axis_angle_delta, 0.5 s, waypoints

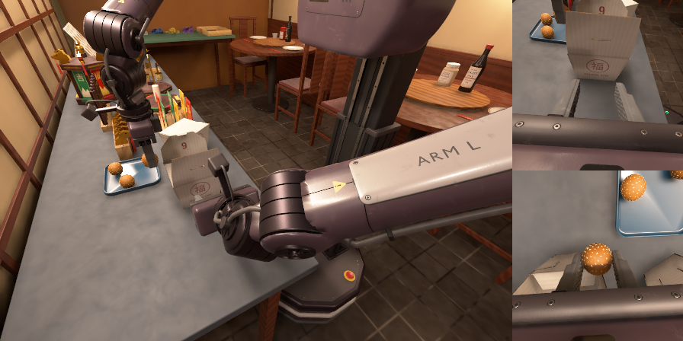R 543 -138 885, 0 -3 -100, 0 -100 3, 38. L 453 84 896, 0 -88 -47, -100 0 0, 46. Base. Camera 544 431 1237, -39 -69 -61, -88 48 2

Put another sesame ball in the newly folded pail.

right position: -7.0 5.5 1.3; rotation: -1.00 0.05 0.00 1.1; gripper: 3.5
left position: 0.0 0.0 0.0; rotation: 0.20 -0.95 0.23 0.1
base: 0.0 0.0 0.0
